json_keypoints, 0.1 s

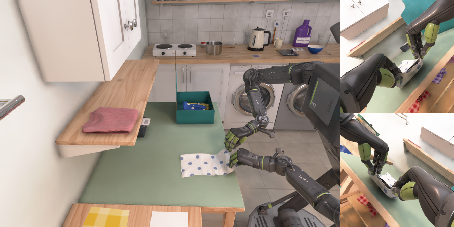R 431 -52 883, 54 30 -79, 69 39 62, 0, tips 15 39 125, 21 50 126, 5 49 126, -12 47 122, -27 49 109. L 436 41 879, 55 -29 -78, -69 38 -62, 0, tips 16 -36 125, 22 -49 125, 5 -45 125, -13 -47 122, -28 -49 109. Base. Camera 667 852 1625, 6 -86 -51, -100 -5 -3
{"right": {"points": [366.1, -88.5, 977.2, 423.6, -56.3, 876.4, 437.4, -48.5, 888.7], "thumb": [15.3, 39.4, 124.7], "index": [21.4, 50.2, 125.6], "middle": [5.3, 48.5, 126.3], "ring": [-12.3, 46.9, 121.5], "little": [-27.1, 48.9, 109.4]}, "left": {"points": [370.2, 75.7, 972.8, 429.1, 44.8, 872.4, 442.9, 37.2, 884.8], "thumb": [16.1, -36.2, 125.2], "index": [21.6, -48.9, 125.2], "middle": [5.1, -45.5, 124.6], "ring": [-12.6, -46.8, 121.9], "little": [-27.6, -48.7, 109.5]}, "base": [0.0, 0.0, 0.000]}

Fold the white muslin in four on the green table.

{"right": {"points": [382.0, -87.3, 1002.1, 436.4, -56.2, 899.3, 450.5, -48.3, 911.1], "thumb": [20.4, 78.7, 102.3], "index": [18.5, 26.1, 113.7], "middle": [4.9, 35.4, 119.0], "ring": [-12.2, 47.6, 121.5], "little": [-27.5, 49.3, 109.4]}, "left": {"points": [387.5, 76.5, 999.1, 440.7, 46.6, 895.3, 455.0, 38.6, 906.8], "thumb": [20.3, -77.7, 102.4], "index": [17.9, -26.2, 113.2], "middle": [5.0, -35.7, 118.5], "ring": [-12.6, -47.4, 121.9], "little": [-28.0, -49.5, 109.4]}, "base": [0.1, 0.0, 0.000]}
